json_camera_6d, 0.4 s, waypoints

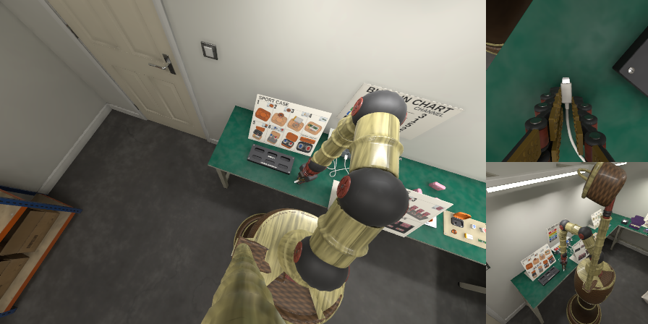R 345 107 1112, 0 36 93, -35 -88 34, 11. Base. Camera 1096, 0 -36 -93
{"arm": {"position": [0.345, 0.107, 1.112], "rotation": [-0.938, 0.323, -0.123, -0.346, -0.876, 0.337], "gripper": 0.011}, "base": [0.000, 0.000, 0.000]}

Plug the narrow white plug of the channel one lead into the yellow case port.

{"arm": {"position": [0.365, 0.079, 1.065], "rotation": [-0.994, 0.105, -0.014, -0.104, -0.942, 0.320], "gripper": 0.000}, "base": [0.000, 0.000, 0.000]}
